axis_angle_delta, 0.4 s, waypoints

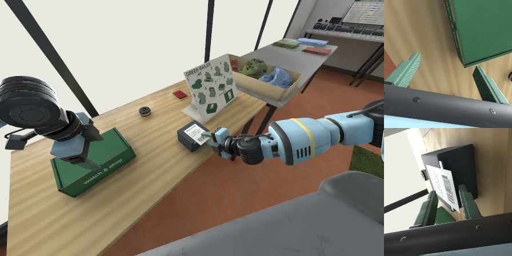R 521 -178 86, 77 40 -49, -44 -23 -87, 36. L 480 204 192, 17 0 -99, 99 1 17, 90. Base. Head -15 46. Camera 185 -22 529, 67 -19 -72, -27 -96 0

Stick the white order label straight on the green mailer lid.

right position: 0.5 0.3 1.1; gripper: 2.6
left position: 0.0 0.0 0.0
base: 0.0 0.0 0.0
